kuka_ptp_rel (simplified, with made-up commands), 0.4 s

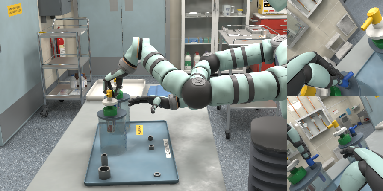R joints 86 16 -85 87 21 -86 -152, 583 148 146, 60 78 -21, 79 -61 0, 81, tips 13 -29 91, 18 107 92, 4 107 93. L joints 82 45 -46 77 82 -103 81, 662 190 196, 1 0 -100, -99 -14 -1, 0, tips 11 -38 104, 18 -42 105, 4 -41 104. Torso joints 234. Base. Camera 222 1432 620, 25 -92 -30, -97 -25 -2

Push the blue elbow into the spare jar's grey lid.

R: PTP_REL {A1 0.11, A2 -0.09, A3 -0.08, A4 -0.46, A5 -0.02, A6 0.47, A7 -0.10}
L: PTP_REL {A1 -0.42, A2 -0.37, A3 -0.17, A4 -0.56, A5 -0.76, A6 0.84, A7 -0.59}
L: SET_thumb({thumb_x -3.1, thumb_y 18.7, thumb_z 10.8})
L: SET_index({index_x 1.8, index_y -11.8, index_z 6.8})
L: SET_middle({middle_x -1.1, middle_y -5.7, middle_z 3.4})
